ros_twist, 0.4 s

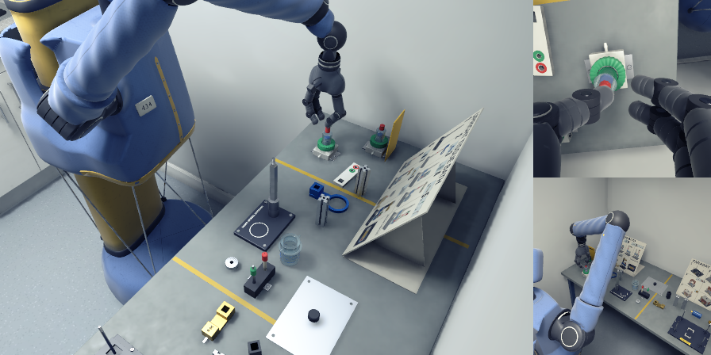R 638 168 121, 0 0 -100, -95 33 0, 16, tips 0 -20 176, 15 18 178, -15 18 178. Base. Camera 956 -851 899, -32 64 -70, 90 44 -1

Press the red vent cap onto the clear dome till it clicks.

twist: {linear: {x: -0.003, y: 0.001, z: -0.024}, angular: {x: 0.00, y: 0.00, z: 0.00}}
gripper: {position: 0.016}
thumb: {thumb_x: 0.000, thumb_y: 0.000, thumb_z: 0.000}
index: {index_x: 0.000, index_y: 0.000, index_z: 0.000}
middle: {middle_x: 0.000, middle_y: 0.000, middle_z: 0.000}
cmd_vel: {linear: {x: 0.000, y: 0.000}, angular: {z: -0.002}}
